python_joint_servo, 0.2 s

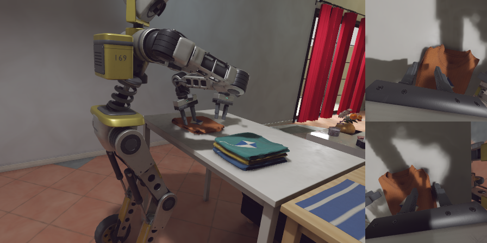R joints 67 24 -102 129 -133 99 20, 287 -71 822, 27 -12 -95, -96 2 -28, 44. L joints 77 -11 -96 37 -82 80 -45, 487 -76 821, -20 -11 -97, -98 5 19, 44. Torso joints 405. Base. Camera -388 -944 1130, 56 78 -28, 82 -57 6
right.servo_j([1.165, 0.411, -1.787, 2.255, -2.321, 1.734, 0.348])
right.gripper.move(0.044)
left.servo_j([1.336, -0.188, -1.682, 0.651, -1.432, 1.396, -0.792])
left.gripper.move(0.044)
torso.move(0.405)
base.move(0.000, 0.000, 0.000)

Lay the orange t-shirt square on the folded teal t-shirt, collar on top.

right.servo_j([1.152, 0.405, -1.805, 2.222, -2.337, 1.718, 0.336])
left.servo_j([1.313, -0.208, -1.684, 0.607, -1.432, 1.387, -0.817])
